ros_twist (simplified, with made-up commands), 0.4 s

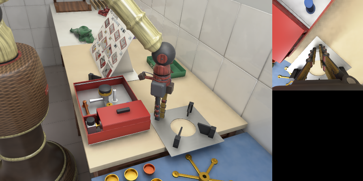R 699 -273 24, 4 -3 -100, 55 83 0, 12. Base. Camera 473 -925 632, 15 80 -58, 99 -15 5

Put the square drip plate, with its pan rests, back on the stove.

twist: {linear: {x: 0.000, y: 0.000, z: 0.062}, angular: {x: 0.00, y: 0.00, z: 0.00}}
gripper: {position: 0.000}
cmd_vel: {linear: {x: 0.000, y: 0.000}, angular: {z: 0.000}}
